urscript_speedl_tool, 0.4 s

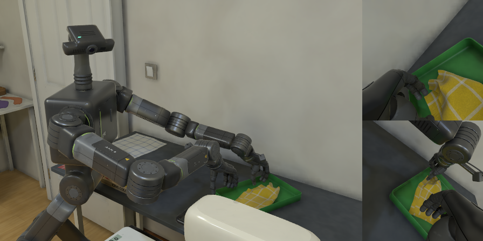R 149 712 1185, 0 100 0, 70 1 71, 60, tips 15 9 125, 21 84 125, 4 84 125, -12 85 121, -27 87 109. L 338 786 1366, 1 100 1, -82 1 -57, 36, tips 15 -21 124, 23 -72 125, 6 -72 125, -10 -40 66, -21 -39 60. Base. Camera 831, 0 35 94, 100 0 0

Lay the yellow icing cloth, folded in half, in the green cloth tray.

speedl(in_tool([0.000, 0.000, 0.000, 0.00, 0.00, 0.00]), a=5) # right
rq_move(96) # right
set_thumb([0.000, 0.000, 0.000]) # right
set_index([0.000, 0.000, 0.000]) # right
set_middle([0.000, 0.000, 0.000]) # right
set_ring([0.000, 0.000, 0.000]) # right
set_little([0.000, 0.000, 0.000]) # right
speedl(in_tool([-0.001, 0.002, 0.007, 0.00, 0.00, -0.02]), a=5) # left
rq_move(160) # left
set_thumb([0.000, 0.000, 0.000]) # left
set_index([0.000, 0.000, 0.000]) # left
set_middle([0.000, 0.000, 0.000]) # left
set_ring([0.000, 0.000, 0.000]) # left
set_little([0.000, 0.000, 0.000]) # left
set_base([0.000, 0.000, 0.000])
